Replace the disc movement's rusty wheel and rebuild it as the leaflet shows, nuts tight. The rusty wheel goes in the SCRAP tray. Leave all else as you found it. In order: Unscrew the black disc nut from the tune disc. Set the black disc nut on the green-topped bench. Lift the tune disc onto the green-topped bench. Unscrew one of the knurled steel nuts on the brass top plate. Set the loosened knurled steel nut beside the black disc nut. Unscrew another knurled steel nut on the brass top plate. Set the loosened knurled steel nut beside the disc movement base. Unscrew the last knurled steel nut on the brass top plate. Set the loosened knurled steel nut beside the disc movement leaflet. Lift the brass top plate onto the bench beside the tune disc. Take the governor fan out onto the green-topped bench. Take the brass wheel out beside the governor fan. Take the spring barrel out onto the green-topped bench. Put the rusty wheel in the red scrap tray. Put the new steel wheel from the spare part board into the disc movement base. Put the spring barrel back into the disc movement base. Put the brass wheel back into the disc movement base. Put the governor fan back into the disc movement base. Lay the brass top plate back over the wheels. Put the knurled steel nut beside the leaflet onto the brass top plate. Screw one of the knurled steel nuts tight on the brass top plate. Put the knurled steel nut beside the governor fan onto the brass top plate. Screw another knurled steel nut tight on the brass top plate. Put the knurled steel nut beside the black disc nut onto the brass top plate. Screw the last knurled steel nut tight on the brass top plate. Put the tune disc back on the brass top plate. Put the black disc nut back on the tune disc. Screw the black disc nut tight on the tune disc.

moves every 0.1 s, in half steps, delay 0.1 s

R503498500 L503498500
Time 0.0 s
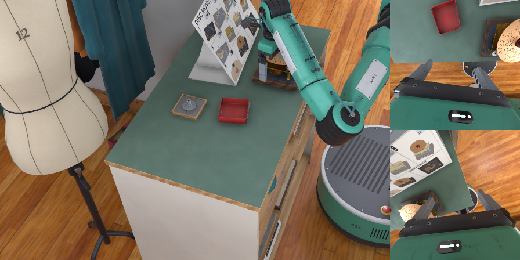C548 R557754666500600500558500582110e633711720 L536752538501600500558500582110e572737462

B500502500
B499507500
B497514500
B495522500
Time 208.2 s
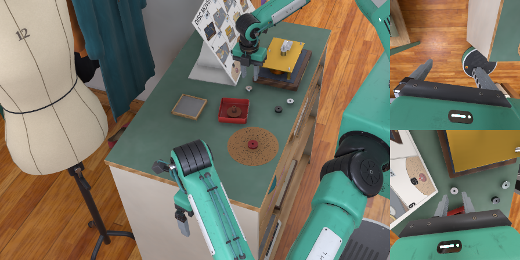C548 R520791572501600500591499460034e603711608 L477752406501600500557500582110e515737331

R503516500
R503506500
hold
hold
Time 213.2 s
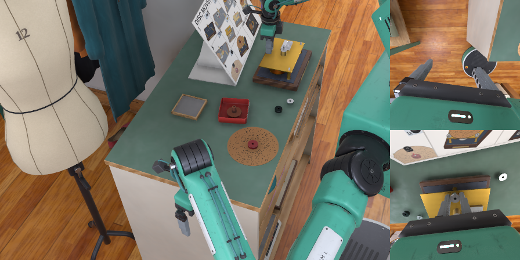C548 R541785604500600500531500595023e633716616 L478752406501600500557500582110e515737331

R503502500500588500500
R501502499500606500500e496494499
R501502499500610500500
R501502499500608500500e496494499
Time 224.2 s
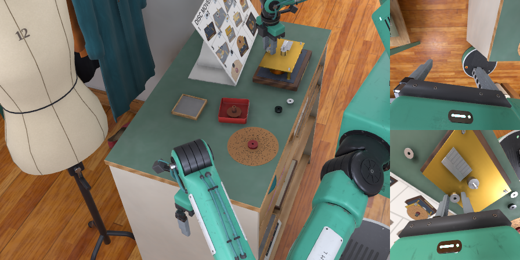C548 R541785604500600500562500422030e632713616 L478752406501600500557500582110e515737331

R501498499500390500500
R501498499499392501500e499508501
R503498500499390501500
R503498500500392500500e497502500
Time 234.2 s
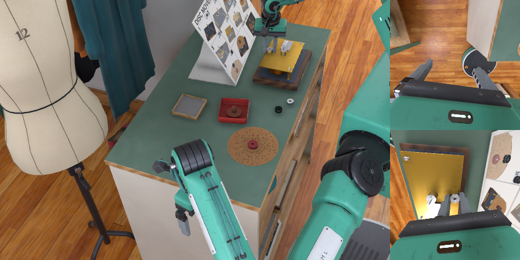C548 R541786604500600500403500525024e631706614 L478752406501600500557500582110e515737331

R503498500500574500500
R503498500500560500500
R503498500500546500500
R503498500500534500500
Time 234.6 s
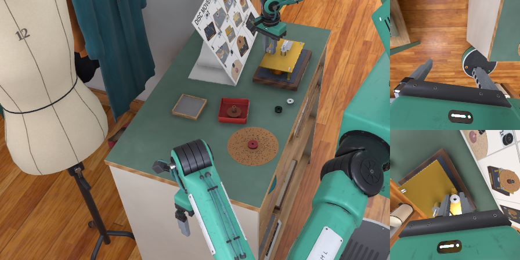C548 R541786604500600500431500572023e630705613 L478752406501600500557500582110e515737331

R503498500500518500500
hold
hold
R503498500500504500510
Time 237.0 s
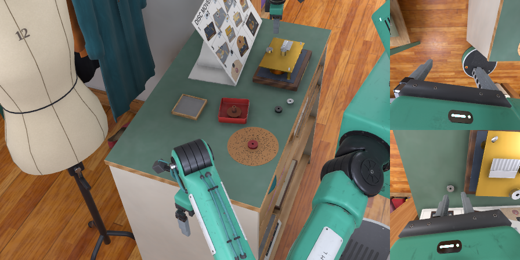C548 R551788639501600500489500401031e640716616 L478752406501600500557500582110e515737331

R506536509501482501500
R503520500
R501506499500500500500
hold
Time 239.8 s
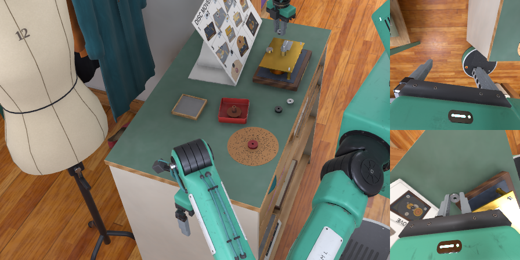C548 R555789637500600501573501431023e645718617 L478752406501600500557500582110e515737331

R530468456499388499500e535496496
R530470454500388500500e533500496
R530472454500388500500e533502496
R531474455497388500500e533504496
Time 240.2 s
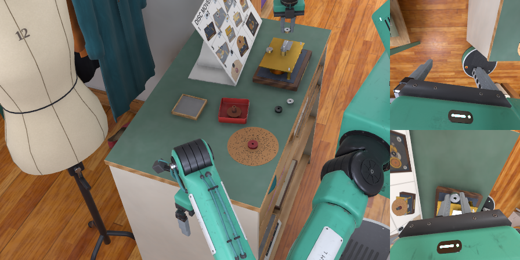C548 R561782628500600501600500509023e654717616 L478752406501600500557500582110e515737331

R533478454499392499500e530504496
R534482452500396500500e528504495
R531496455499420499500e524508496
R526508461499450499500e520510497
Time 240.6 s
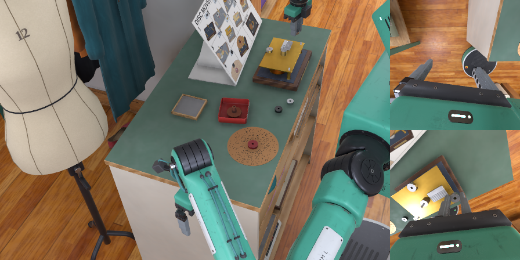C548 R568777618499600501561500580023e662718615 L478752406501600500557500582110e515737331

R516516476500476500500e510508499
R507518490e503506500
R504512499e497500500
R503504500
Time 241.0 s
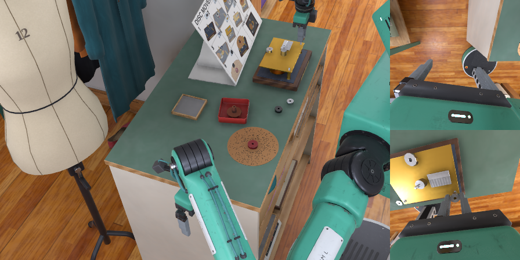C548 R571780612500600500540500591023e665720614 L478752406501600500557500582110e515737331

hold
hold
hold
R500502500
R499508501
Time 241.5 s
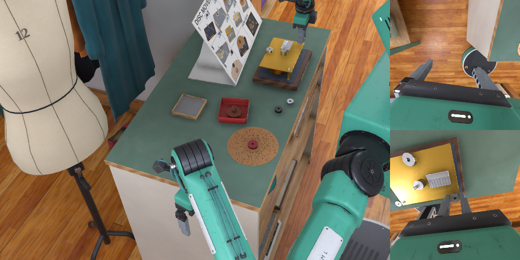C548 R571781612500600500541500591023e665720614 L478752406501600500557500582110e515737331

R500510503
R501512501
R501512499
R501510499
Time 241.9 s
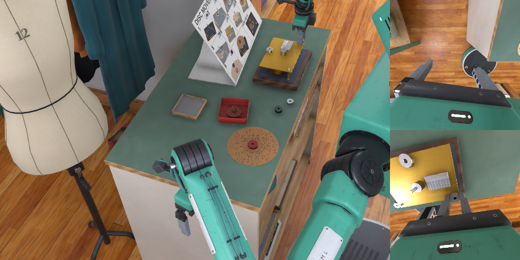C548 R571783613500600500541500591023e664720614 L478752406501600500557500582110e515737331

hold
hold
R500502500500546500500
R500502500500592500500
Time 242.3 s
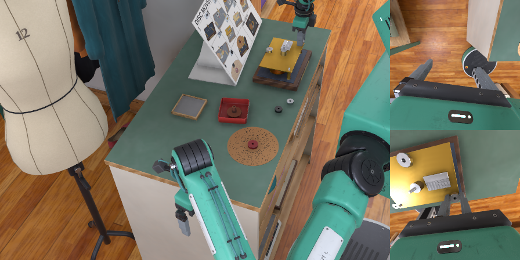C548 R571784613500600500545500589023e664721614 L478752406501600500557500582110e515737331

R501502501500606500500e500496500
R501502501500610500500
R501502501500612500500
R501502501500610500500
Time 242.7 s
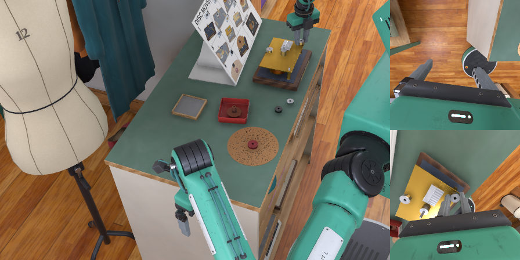C548 R571784613500600500596500529023e664721614 L478752406501600500557500582110e515737331

R501502501501610499500e497492500
R501502501501610499500
R501502501501608499500
R501502501501610499500
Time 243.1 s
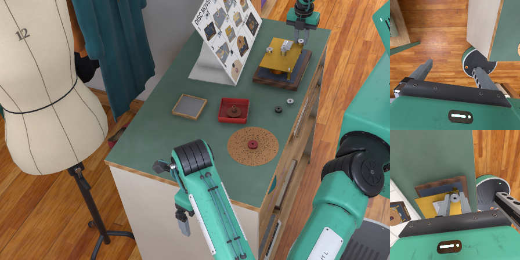C548 R571784613500600500586500449023e664720614 L478752406501600500557500582110e515737331

R501502501500610500500e497494500
R501502501500612500500
R501502501501610499500
R501502501501610499500
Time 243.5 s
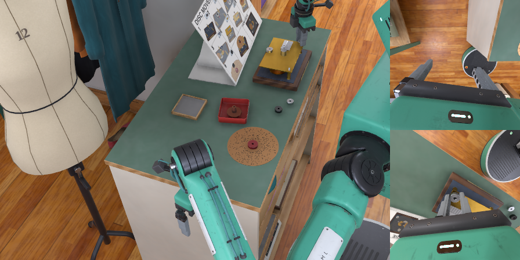C548 R571784613500600500520500402023e664720614 L478752406501600500557500582110e515737331

R503502500501610499500e497492500
R503502500500612500500
R503502500501610499500
R503502500501610499500
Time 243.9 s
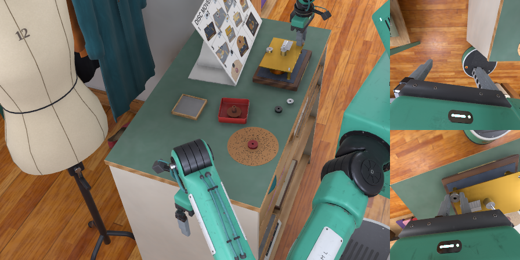C548 R571784613500600500440500420023e664719614 L478752406501600500557500582110e515737331

R501502499501610499500e493496501
R501502499501608499500
R501502499501608499500e494492500
R501502499501612499500
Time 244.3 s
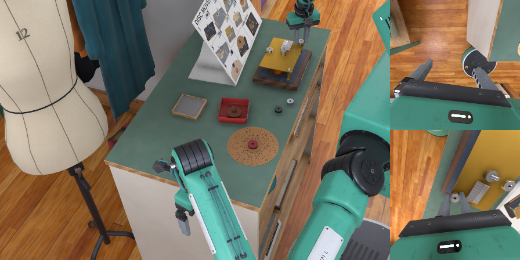C548 R571785613500600500401500490023e664719614 L478752406501600500557500582110e515736331

R501502499501610499500
R501502499499610499500
R501502499499610499500e494492500
R501502499500604500510
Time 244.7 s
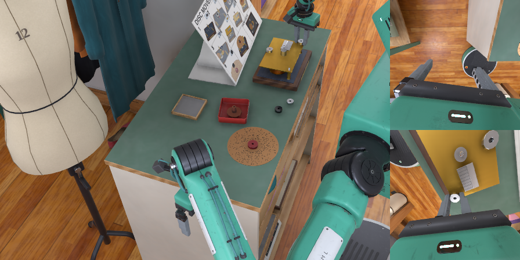C548 R571785613500600500426500567023e664719614 L478752406501600500557500582110e515737331

R500502500500564500507
R500500500499524499500
hold
R504498499500492500500
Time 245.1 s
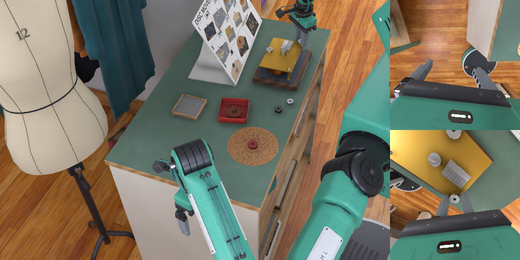C548 R571785613500600499457500590030e664718614 L478752407501600500557500582110e515737331

R504498499500452500500
R503500500500412500500
R501500499500396500500e496498501
R501498499499392501500
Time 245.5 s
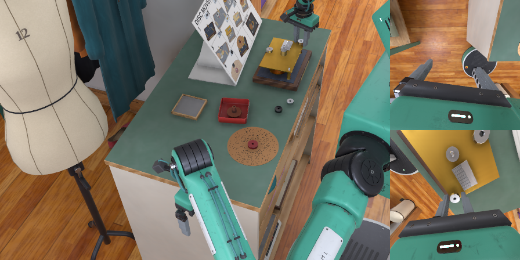C548 R571785613500600500422501563030e664719614 L478752406501600500557500582110e515737331

R501496499499390501500
R503498500501392501500e497500500
R503500500501390501500
R501498499499390501500
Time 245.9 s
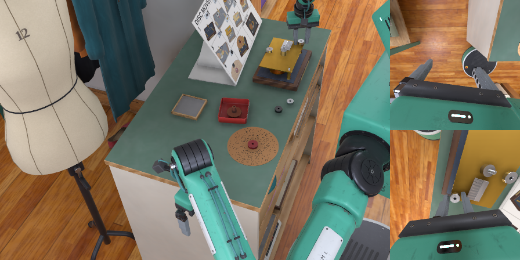C548 R571785613500600500401500484030e664719614 L478752406501600500557500582110e515737331

R501498499499392501500e497498500
R501500501500392500500
R500498500500392500500
R501498499499392501500
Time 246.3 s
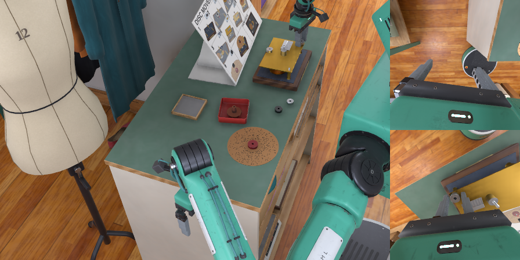C548 R571785613501600500446501416030e664719614 L478752406501600500557500582110e515737331

R503500500499392501500e500500500
R503500500500392500500
R501498499500392500500
R501498499499390501500e500498500
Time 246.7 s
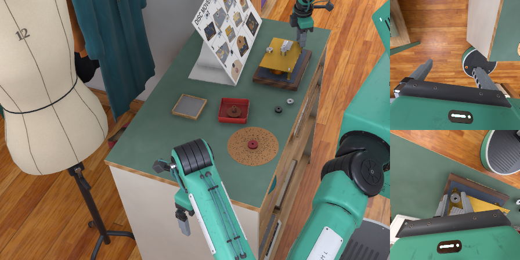C548 R571785613501600501525500403030e664720614 L478752406501600500557500582110e515737331

R503498500499390501500
R501498499499392501500
R501500499500392500500
R503498500500390500500e496502501
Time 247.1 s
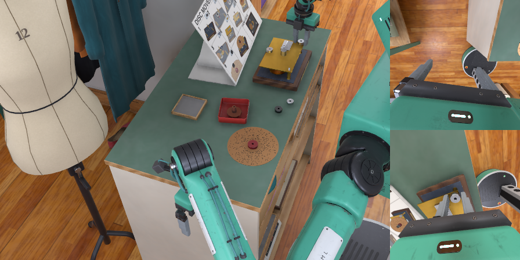C548 R571785613500600500589500454030e664720614 L478752406501600500557500582110e515737331

R503498500499392501500
R501498499499390501500e497498500
R501500499500390500500
R501498499500392500500
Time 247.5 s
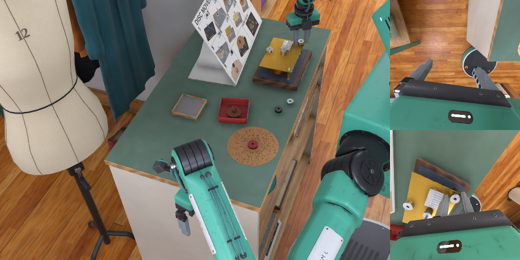C548 R571785613500600500594500535030e664721614 L478752406501600500557500582110e515737331

R503498500500390500500e496502501
R503498500500398500500
R503500500500438500500
R501500499500480500500
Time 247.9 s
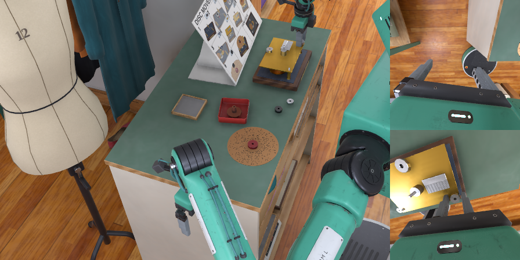C548 R571785613500600500544500590030e664721614 L478752406501600500557500582110e515736331

R501498499
R501498499500500500469
hold
hold
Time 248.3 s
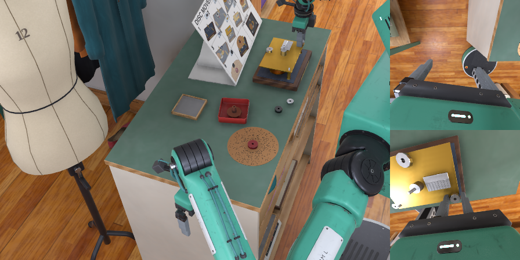C548 R571785613500600500540500592024e664722614 L478752406501600500557500582110e515736331

hold
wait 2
R503498500500546500500e497496500
R503498500500592500500
R503498500500608500500e499492499
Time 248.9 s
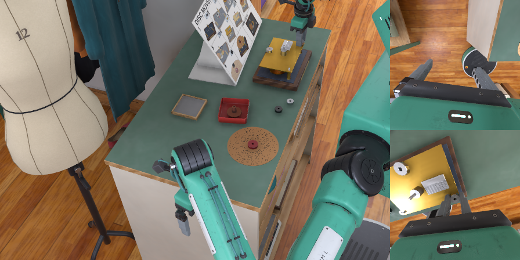C548 R571785613500600500561500579023e664721614 L478752406501600500557500582110e515737331

R501498499500610500500
R501498499501610499500
R501498499501610499500
R501498499501608499500e496496501
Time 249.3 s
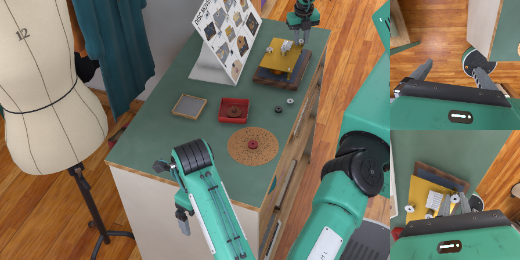C548 R571785613500600500600500508023e664721614 L478752407501600500557500582110e515737331

R501498499501608499500
R501498499501608499500
R501498499501610499500e494494500
R500498500501610499500
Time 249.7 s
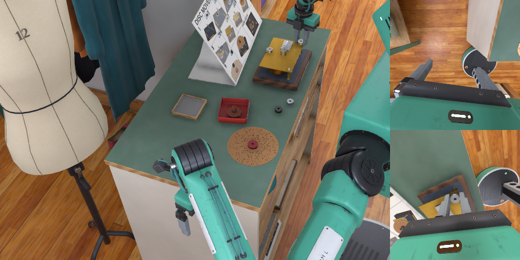C548 R571785613500600500573500432023e664721614 L478752407501600500557500582110e515737331

R500498500500610500500
R500498500500608500500e497494500
R500498500500608500500
R500498500501608499500
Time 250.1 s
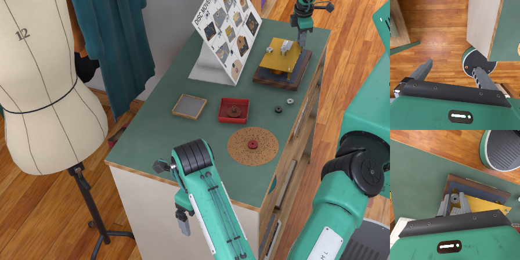C548 R571785613500600500498500400023e664720614 L478752406501600500557500582110e515737331

R500498500501610499500
R500498500501608499500e496496501
R500498500503608500500
R500498500503610500500e497492500
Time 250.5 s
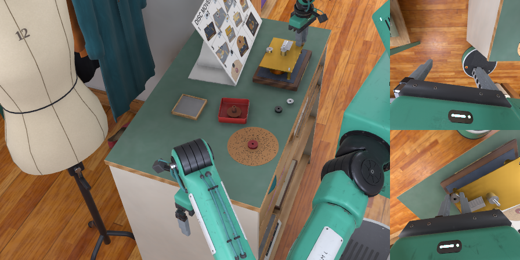C548 R571785613500600499425500434023e664720614 L478752406501600500557500582110e515737331

R501498501501610499500
R501498501501608499500
R501498501501610499500e494494500
R501498501501610499500
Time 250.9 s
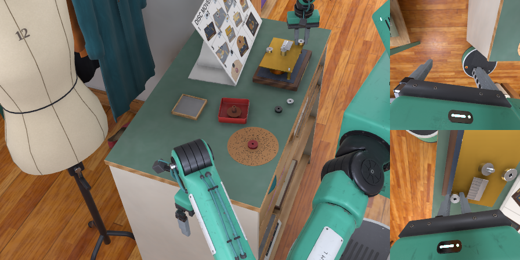C548 R571785613500600499401500511023e664719614 L478752406501600500557500582110e515737331

R501498501501608499500
R501498501500610497500
R501498501500602497510e493494501
R501498501500562497508
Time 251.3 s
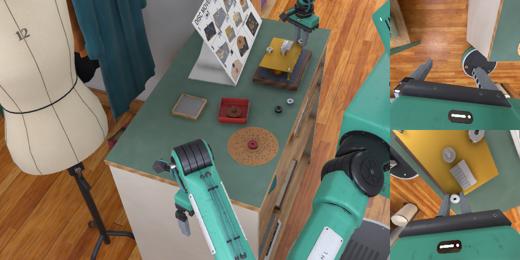C548 R571785613499600500442500581024e664719614 L478752406501600500557500582110e515737331

hold
hold
R504498499500492500500
R504498499500454500500
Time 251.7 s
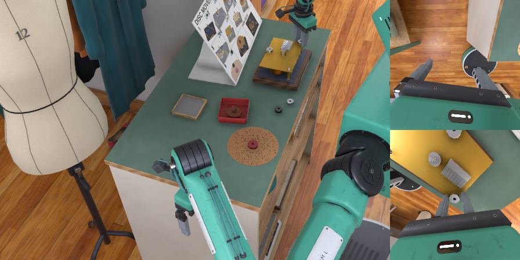C548 R571785613500600499456501590031e664718614 L478752406501600500557500582110e515737331

R501498499500412500500
R501500499499396501500e497498500
R501500499499392501500
R503498500501390501500
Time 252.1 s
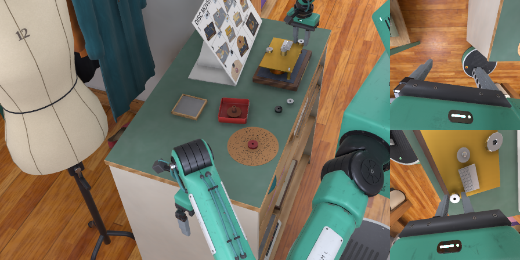C548 R571785613500600499411501545031e664719614 L478752406501600500557500582110e515737331

R503498500501392501500e500498500
R501498499499390501500
R501498499499390501500
R503500500500392500500
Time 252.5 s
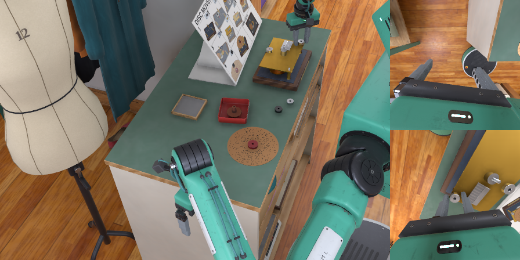C548 R571785613500600500407500464031e664719614 L478752406501600500557500582110e515737331

R503500500500392500500e496500501
R501498499499392501500
R501498499499392501500
R501498499500392500500e497496500
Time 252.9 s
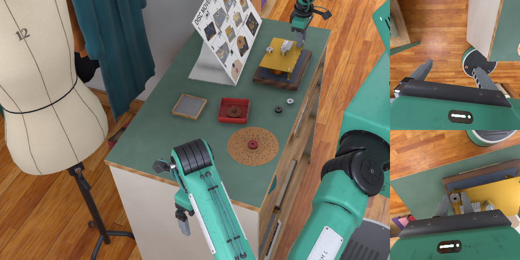C548 R571785613500600500464500407031e664720614 L478752406501600500557500582110e515736331

R501498499500392500500
R501498499499390501500
R503500500499392501500
R503498500499392501500e500496500
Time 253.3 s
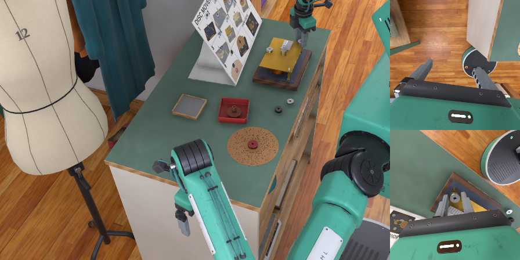C548 R571785613500600500544500410031e664720614 L478752406501600500557500582110e515737331

R501498499500390500500
R500498500500390500500
R501500499499390501500
R503500500499390501500e500500500
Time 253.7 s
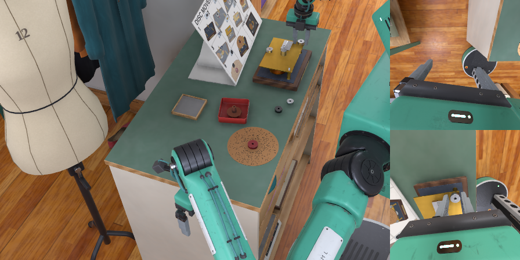C548 R571785613500600500596500473031e664720614 L478752406501600500557500582110e515737331

R503498500500390500500
R501496499500392500500
R501498499500392500500
R503500500499390501500e497498500
